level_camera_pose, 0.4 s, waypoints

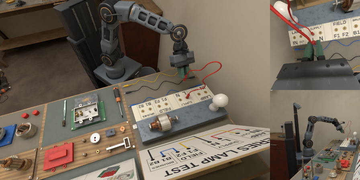R 200 469 407, 18 79 -59, -96 2 -27, 12. Base. Camera 643, -6 82 57, 100 8 0
R550617352518579441404502473012 B500500500

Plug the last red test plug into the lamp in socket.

R576628351519579442404502472000
